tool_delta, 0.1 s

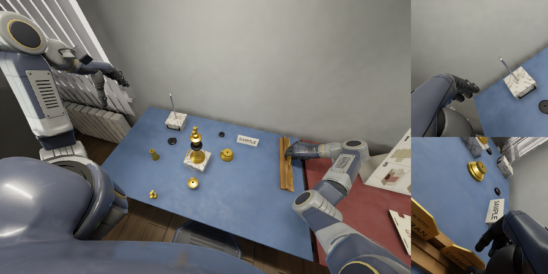R 439 633 338, -4 96 28, -95 -13 28, 12, tips 15 27 124, 15 65 125, 6 44 74, -10 40 66, -22 39 60. L -321 300 416, 0 100 0, -27 0 -96, 96, tips 15 12 123, 21 -106 124, 4 -106 125, -13 -107 122, -28 -104 102. Base. Head 16 53. Camera 1474, 0 81 59, 100 0 0

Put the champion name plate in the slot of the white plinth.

R500500501500500500495t500504500i500497500m500500500r500500500l500500500 L500500500 B500500500
